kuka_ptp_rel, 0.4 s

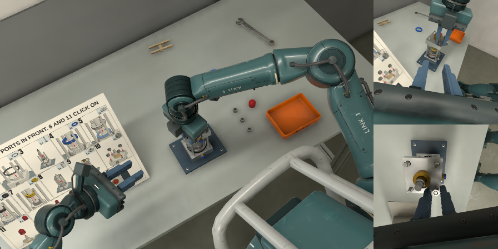R joints 114 8 -109 83 -64 78 143, 466 14 155, 1 1 -100, -96 -27 -1, 18. L joints 87 81 -80 121 -49 44 -44, 422 180 223, 30 -83 -47, -94 -34 0, 28. Torso joints 336. Base. Camera 43 138 1019, 46 -14 -88, -47 -88 -11

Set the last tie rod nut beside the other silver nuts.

R: PTP_REL {A1 -0.03, A2 -0.05, A3 0.02, A4 -0.02, A5 -0.06, A6 0.06, A7 -0.16}
R: GRIP(1.5)
